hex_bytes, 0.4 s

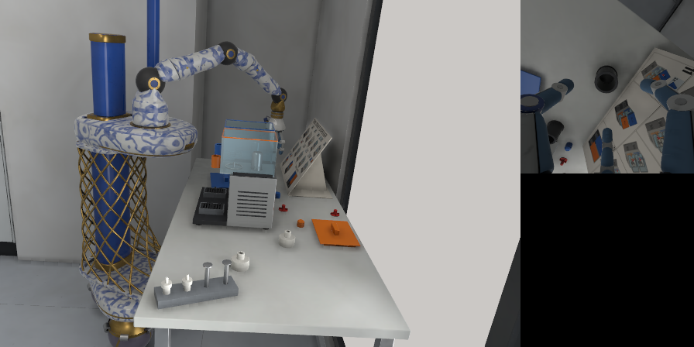R 107 506 1890, -1 100 -1, 100 1 3, 107, tips 0 -62 146, 53 30 147, -53 31 147. Base. Camera 1349, 3 32 95, 100 -9 0

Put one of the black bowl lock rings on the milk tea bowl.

81C8128298008008003F5800800800800800800800800800800800800
